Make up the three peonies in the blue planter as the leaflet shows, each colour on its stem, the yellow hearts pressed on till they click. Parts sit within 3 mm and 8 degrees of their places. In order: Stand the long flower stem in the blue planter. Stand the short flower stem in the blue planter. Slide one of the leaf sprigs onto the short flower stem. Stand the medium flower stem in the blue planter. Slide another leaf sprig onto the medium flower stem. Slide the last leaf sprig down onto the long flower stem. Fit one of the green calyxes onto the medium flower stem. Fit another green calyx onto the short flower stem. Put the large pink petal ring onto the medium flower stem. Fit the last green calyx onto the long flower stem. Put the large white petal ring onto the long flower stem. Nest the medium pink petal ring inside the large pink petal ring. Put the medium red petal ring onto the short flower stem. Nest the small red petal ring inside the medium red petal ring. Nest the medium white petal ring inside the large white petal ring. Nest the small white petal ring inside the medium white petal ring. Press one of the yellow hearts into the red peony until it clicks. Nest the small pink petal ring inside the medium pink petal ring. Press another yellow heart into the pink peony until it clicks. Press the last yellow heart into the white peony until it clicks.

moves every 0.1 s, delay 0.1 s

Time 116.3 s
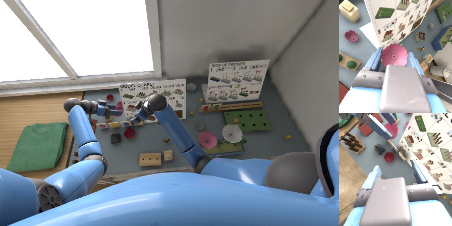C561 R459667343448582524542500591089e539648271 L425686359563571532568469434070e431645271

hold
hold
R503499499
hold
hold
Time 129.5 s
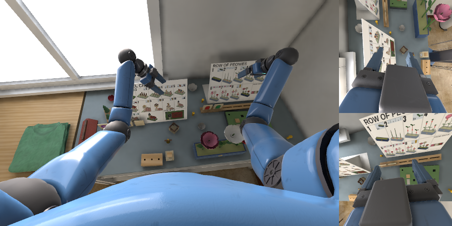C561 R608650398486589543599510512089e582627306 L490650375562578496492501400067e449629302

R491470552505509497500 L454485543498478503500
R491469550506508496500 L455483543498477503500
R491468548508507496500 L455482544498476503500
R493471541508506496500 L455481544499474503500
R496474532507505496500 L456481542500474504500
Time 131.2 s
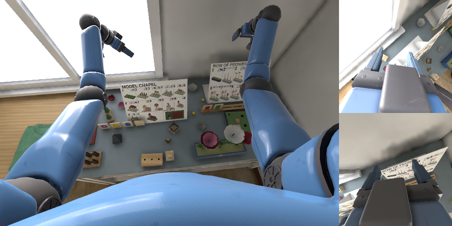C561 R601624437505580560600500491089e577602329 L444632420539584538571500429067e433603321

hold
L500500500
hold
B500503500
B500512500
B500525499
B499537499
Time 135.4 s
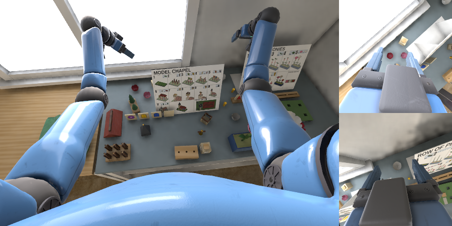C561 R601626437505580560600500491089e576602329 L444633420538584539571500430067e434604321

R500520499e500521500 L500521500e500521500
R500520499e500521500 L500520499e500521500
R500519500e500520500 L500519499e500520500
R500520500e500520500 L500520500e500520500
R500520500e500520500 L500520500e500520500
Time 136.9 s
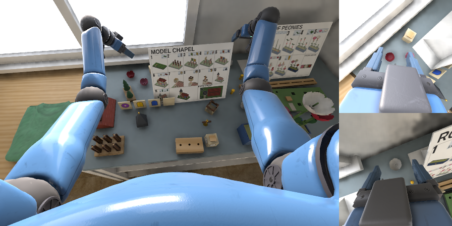C561 R601626437505580560600500492089e577602329 L444633420538584539571500430067e434604321

R500521500e500521500 L500520500e500521500
R500520500e500521500 L500520499e500521500
R500520499e500521500 L500520499e500521500
R500519499e500520500 L500520500e500520500
R500517500e500519500 L500517500e500519500
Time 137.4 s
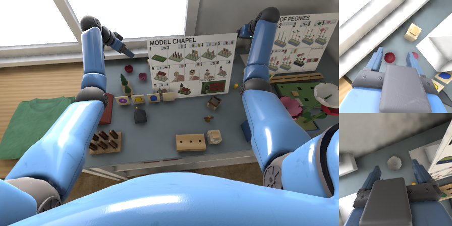C561 R601626437505580560600500492089e577602329 L444633420538584539571500430067e434604321

R500513500e500517501 L500513500e500518501
R500510500e500513501 L500510499e500514501
R500506500e500507500 L500506499e500508500
hold
hold
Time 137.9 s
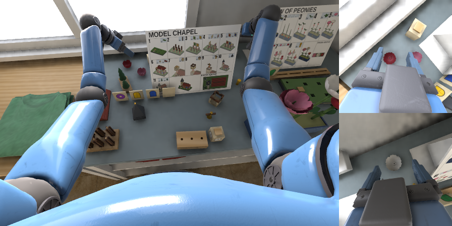C561 R601624438505580560600500491089e577601329 L444631420538584538571500430067e434604321

R495501501500499500500 L498500499500503500500
R490501503 L495500498500506500500
R490501503500499500500 L493500497500508500500
R494501502 L493500497500509500500
R497501501 L494500497500507500500
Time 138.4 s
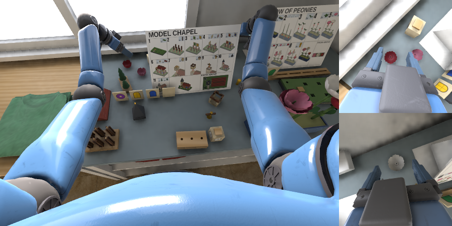C561 R598624439504580560600500493089e575601330 L443631419541584535565500424067e432601322

L496500498500504500500
L499500499500502500500
hold
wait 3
L499500499
L498500499
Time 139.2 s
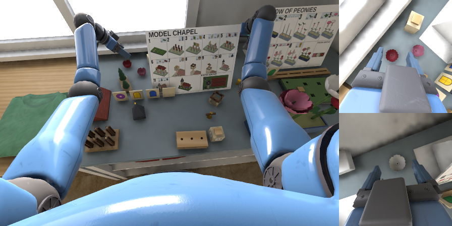C561 R598625439504580560600500493089e575601330 L441632418544584532560500420067e430599323

R499499500
hold
hold
hold
R501508504502500500500 L500508502
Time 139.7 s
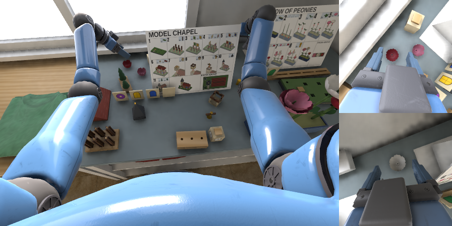C561 R597624439504580560600500493089e575601330 L440632418544584532560500420067e430599323

R502516509504500500500 L500517503501500499500
R502524512505500499500 L500523503501500498500
R502527513507500499500 L499525502501500498500
R501526511509500500500 L499523501
R501524508509500499500 L499520500501500499500
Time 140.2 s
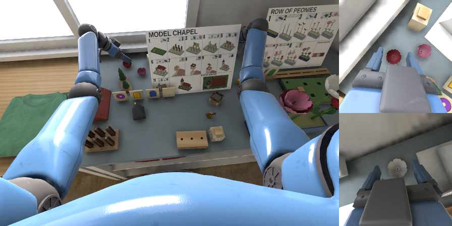C561 R598636445505574567600500493089e575603329 L440642419546583533559499419067e429600322

R501522505507500499500 L500515500
R500520503505500500500 L500511500501500500460
R501516501 L500506500500500500460
R500512500 L500502499500500500460
R500506500
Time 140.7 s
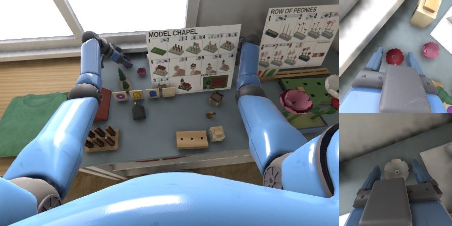C561 R599646447505567574600500493089e574608326 L440649420546582534559500419065e429601322

L500499499500500500460
L499500500500500500490
R500499499500500500460 L499500500500500500490
R500500500500500500460 L500499500500500500490
R500500500500500500460
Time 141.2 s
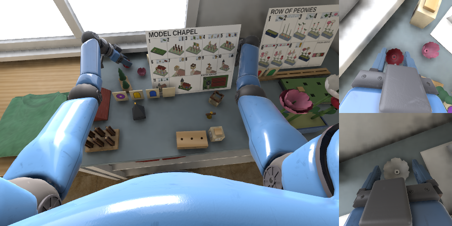C561 R598647447505567574600500493089e574608327 L440649420546582534559500419049e429601322

hold
R500500499500500500460
R500500499500500500490
R500500500500500500490
R500500500500500500490
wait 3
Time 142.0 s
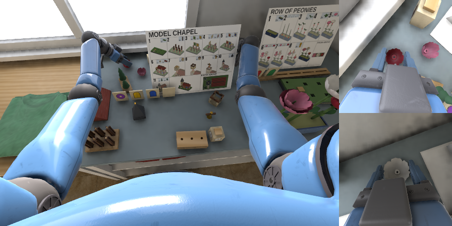C561 R598647447505567574600500493072e574608326 L440649420546582534559500419049e429601322

hold
R500490500 L500490500
R500481499499499500500 L500478498
R499477497495497499500 L501465492499500500500
R498479495490495498500 L501457484498500499500
R496477489484492498500 L501454476498500498500
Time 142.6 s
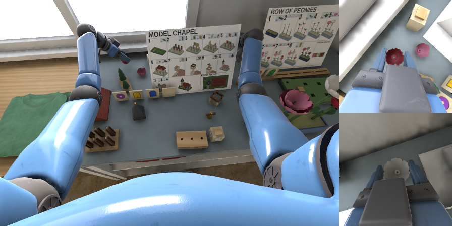C561 R598640446503571571600499496072e575606327 L440637417546582533559499420049e429602321

R495474483480490498500 L501455471
R495473480480490498500 L503462472500501500500
R495475480482491498500 L504469477
R497481484487494499500 L503478484501501501500
R498487490492496500500 L502487490
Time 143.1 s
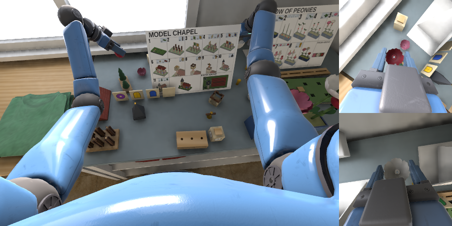C561 R596627438497590544599497514072e576588335 L441616404547582533559499420049e429609317

R499494495496498500500 L502494495
L501498499
hold
hold
hold
R500497499 L500496500
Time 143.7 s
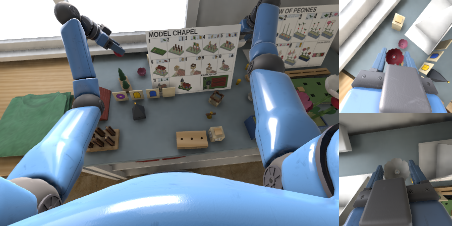C561 R595625435496592539599497516072e577583336 L442614402546582534559500419049e429609317

R500491499e500492500 L500491500e500492500
R500485500e500483500 L500485499e500485499
R500478500e500479500 L500479499e500481499
R500475499e500479500 L500475499e500479501
R500475499e500479500 L500476499e500479501
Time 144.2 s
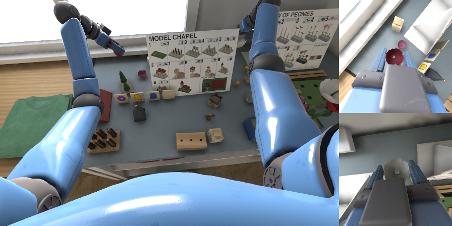C561 R595624435496592539599497516072e577583336 L442614402546582534559500419049e429609317

R500479500e500479500 L500479500e500480500
R500481500e500480500 L500480500e500481500
R500480500e500480500 L500480500e500481500
R500480500e500481500 L500481500e500481499
R500480499e500481500 L500480500e500481499
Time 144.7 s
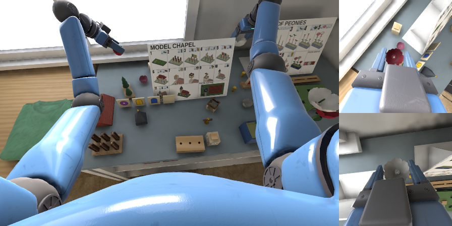C561 R595623435496592539599497516072e577582336 L442612402546582534559500419049e429608317

R500480499e500480500 L500479499e500481499
R500480500e500479500 L500479499e500481499
R500480500e500480500 L500481500e500481499
R500479500e500480500 L500480500e500481500
R500481499e500481500 L500481500e500482500
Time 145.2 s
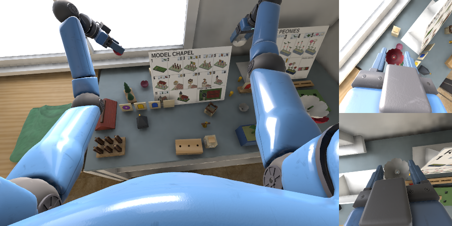C561 R595623435496592539599497516072e577582336 L442613402546582534559500419049e429608317

R500481499e500481500 L500481500e500482499
R500481500e500481500 L500481499e500481499
R500482500e500481500 L500482499e500482499
R500486499e500483499 L500486500e501484498
R500493499e500490499 L500493500e501491498
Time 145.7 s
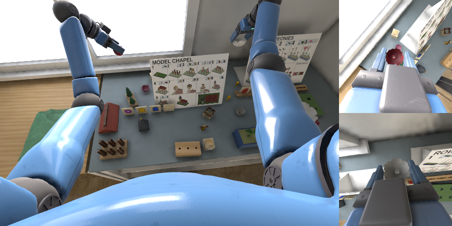C561 R595623436496592539599497516072e577583336 L442613402546582534559500419049e429609317

hold
hold
hold
hold
hold
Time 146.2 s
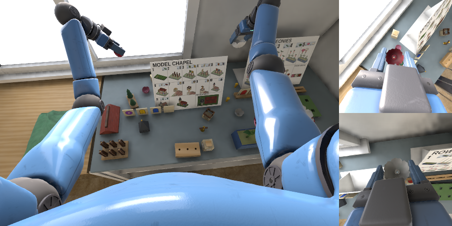C561 R595625435496592539599497516072e577583336 L442615402546582534559500419049e429609317

hold
B498496501
B496491501
B494486500
B492483500
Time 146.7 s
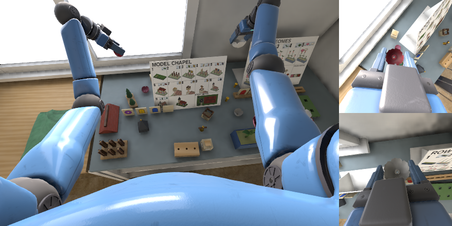C561 R596625435496592539599497516072e577583336 L442615402547582534559500419049e429609317

B490478501
B488474501
B487470501
B485467501
B484463501
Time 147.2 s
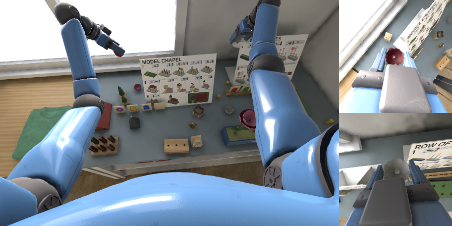C561 R595625435496592539599497516072e575583337 L442614402546582534559500419049e428609317

B482460501
B481457501
B480454501
B479452501
B478451501
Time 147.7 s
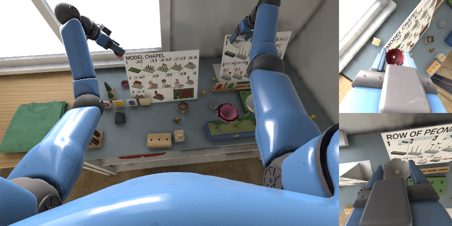C561 R595625435496592539599497516072e574583337 L442614402546582534559500419049e427609318

B477450501
B477448502
B477447502
B477447501
B477448501
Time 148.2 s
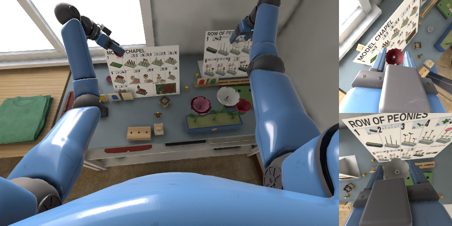C561 R595625435496592539599497516072e574583337 L442614402546582534559500419049e426609318

B477448502
B477449502
B478451501
B479453501
B479454501
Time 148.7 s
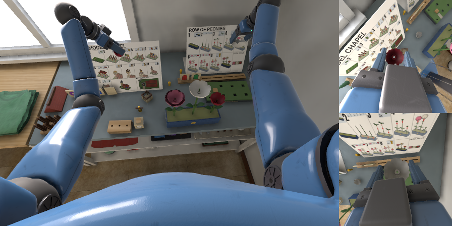C561 R595625435496592539599498516072e574583337 L442614402546582534559500419049e426609318

B480456501
B482460501
B484463501
B485466501
B487469501
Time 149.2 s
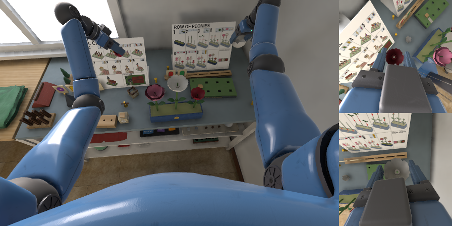C561 R595625435496592539599498516072e574583337 L442614402546582534559500419049e427609318

B488473501
B490478501
B492482500
B494486500
B495490501
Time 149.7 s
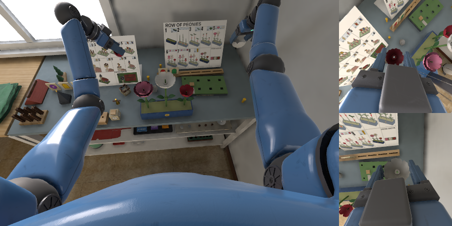C561 R595625435496592539599498516072e575583337 L442614402546582534559500419049e428609317

hold
hold
hold
hold
hold
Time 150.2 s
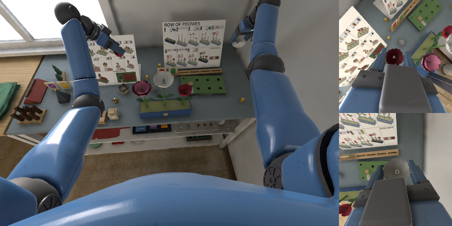C561 R595625435496592539599497516072e577583336 L442614402546582534559500419049e429609317

hold
R491497496500500499500
R477494493499500498500
R461492489500500497500
R450490486501500497500
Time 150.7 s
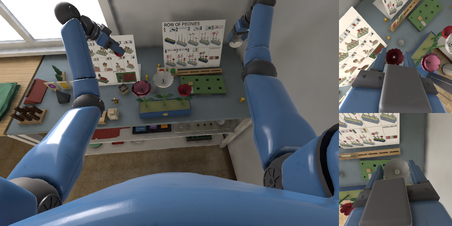C561 R588623433498592539599496516072e573588336 L442614402546582534559500419049e429609317

R445491482502499498500
R444490479503498499500
R444491477504498500500
R444492475505498500500
R444492473506497501500
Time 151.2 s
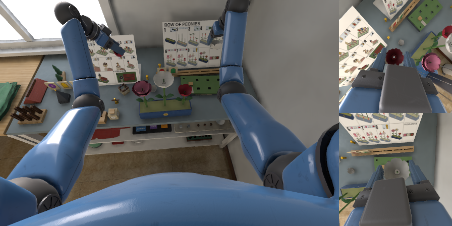C561 R558618422500589545598491518072e558607330 L442614402546582533559500419049e429609317

R445491471506496502500
R447491469506496502500
R448491466506496503500
R450491464507495504500
R451490462507494504500
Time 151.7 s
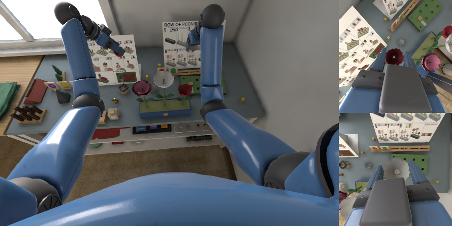C561 R529613405493583556597492524072e544621319 L442614402546582533559500419049e429609317

R453490460507494504500
R455489458507494505500
R457489456506493505500
R460490456506493505500
R466491460506493506500
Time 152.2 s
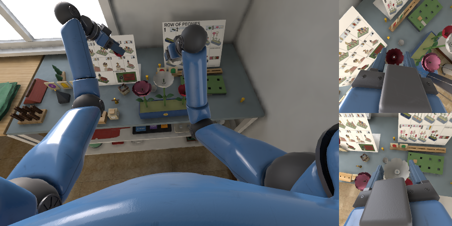C561 R504607382479574565594496534072e533631306 L442614402546582533559500419049e429609317

R473493465505494505500
R482496475503496503500
R489499485502497502500
R495501494
R498501499
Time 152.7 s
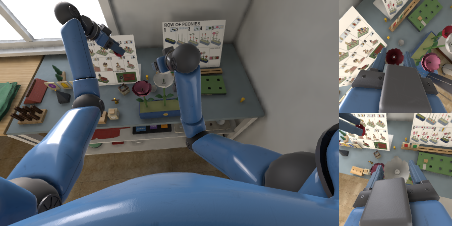C561 R494605368469567568591500541072e529636296 L442614402546582534559500419049e429609317

hold
hold
R500507499
R499516499
R499519500
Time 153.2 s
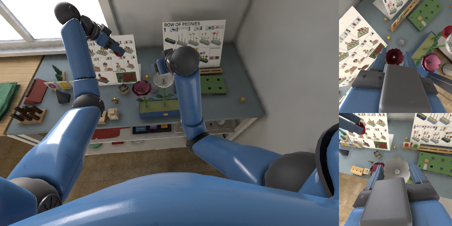C561 R493608368469567567591500542072e530637295 L442614402546582534559500419049e429609317

R500517500
R500514500
R500511500
R500509499
R500507499
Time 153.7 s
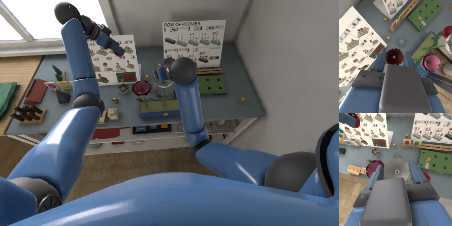C561 R493616368469567567591500542072e533642288 L442614402546582534559500419049e429609317

hold
hold
hold
hold
R500504500 L502489501503501500500
R500509500 L505475502508502500500
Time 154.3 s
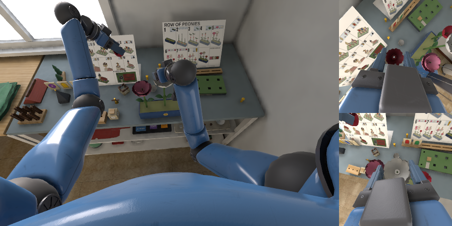C561 R493617368469567567591500542072e534642287 L442614402546582534559500419049e429609317

R500509500 L510459501512502500500
R501507499500500500512 L514448500515503500500
L517442497517504501500
L519441494518504501500
R500500500 L521442491517503500500
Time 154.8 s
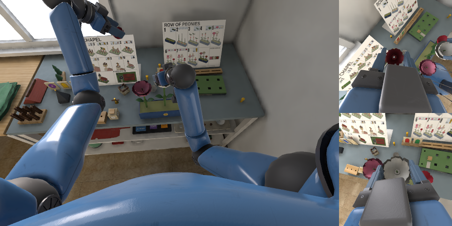C561 R493621368469567567591500542072e535644284 L449588402548571552554523419049e430606319

L523443487517502500500
L526445483516502500500
L529447480515501499500
L532450478514500497500
R500498499500500501460 L534455476513498495500
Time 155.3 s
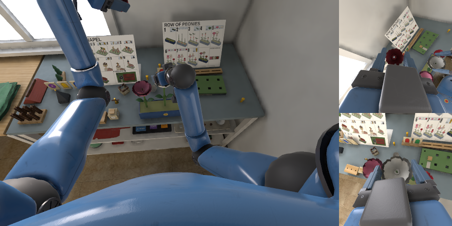C561 R493621368469567567591500542084e535644284 L463557393550552570552546429049e436602322

R500490500500500500460 L537463476509496492500
R502481500500500500460 L540472478504493490500
R508478501500500499500 L539486484498491487500
R517480503500500498500 L538500490493489485500
R531488507500501496460 L536514496489487484500
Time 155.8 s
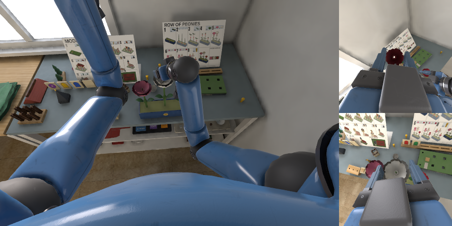C561 R496614368470567567591499542066e533642289 L483543382548537580569540440049e452600324

R544497510499501493500 L534525500485485485500
R552506510498501492500 L532534503483485487500
R556514509497501493500 L531541503482484489500
R555520507496502493500 L529548502481483491500
R554522506496502494500 L527552499482483492500
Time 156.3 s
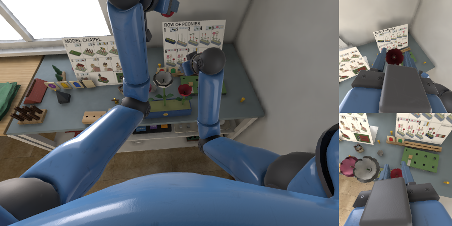C561 R522616373479573565591490540033e542641294 L502560383535550579591503458049e471607316

R552525505495502495500 L525555497483483495500
R551528504494502496500 L523557495484483497500
R550530503493502498500 L520558492485483499500
R548533502492502500500 L518559489487483501500
R545535502491503501500 L515559487489483502500
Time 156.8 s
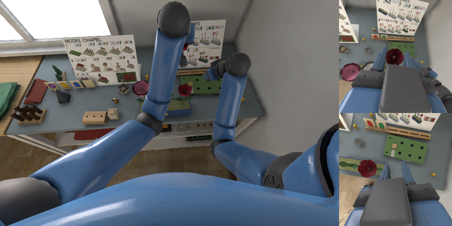C561 R550631375486581557591488539033e554644290 L514592380514571569599488492049e483616304

R540535502491503502500 L512558486490485504500
R532533501492503503500 L509557485492486505500
R524529501494503504500 L506556484494487505500
R515521500496502503500 L503550486496490505500
R507513500498502501500 L502541490498494504500
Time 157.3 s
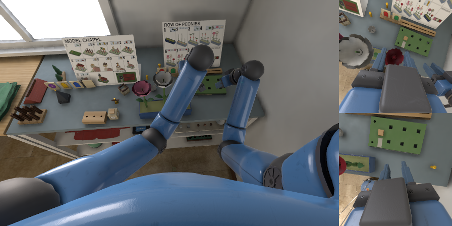C561 R568649376484588545594499535033e562644287 L520624372490581557598497521049e486626291

R503506500499501500500 L501529494499497502500
L499517497499498500500
R499500500 L499508498
R499500500 L500502499
hold
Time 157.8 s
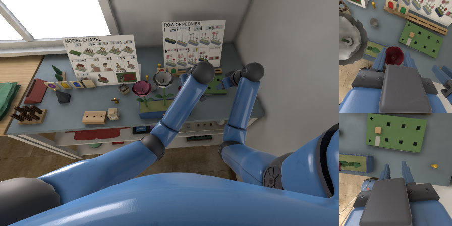C561 R570652376484588544594500534033e563645286 L520636370485582555597500526049e485630286

hold
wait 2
L499508501
L499515501
L499515500
L500512500
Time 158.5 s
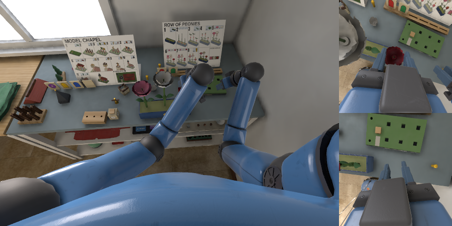C561 R570652376484588544594500534033e562645286 L520639370485582555597500526049e484631285

L500509500
L500507500
L500505500
hold
hold
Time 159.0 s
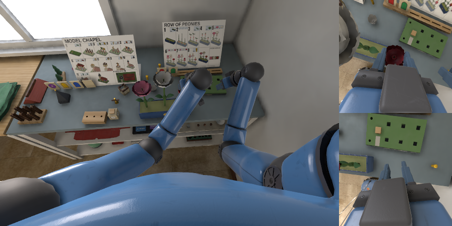C561 R570652376484588544594500534033e562645286 L520644371486582555597500526049e482633284

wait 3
L500499500
hold
L500499500
hold
hold
L500501499
L500502499500500500510
L500502500500500500509
